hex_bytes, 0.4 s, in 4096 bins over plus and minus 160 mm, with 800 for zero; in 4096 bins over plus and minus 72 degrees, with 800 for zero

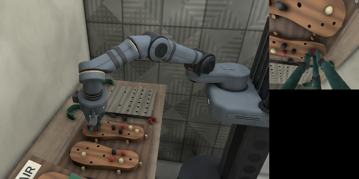R -164 600 673, -11 96 27, -65 13 -74, 18. Camera 648, 0 54 84, 100 0 0

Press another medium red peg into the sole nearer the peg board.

81D80D862800800800EA1
